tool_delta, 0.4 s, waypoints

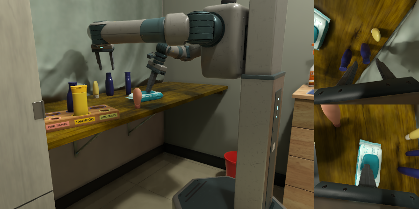R -55 213 1363, -36 93 6, -57 -27 77, 0. L -323 89 1508, 3 90 43, -100 0 6, 69. Base. Camera 1025, 0 22 98, 100 1 0

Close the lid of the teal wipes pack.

R499500500502499500500 L500500526500500499500 B500500500
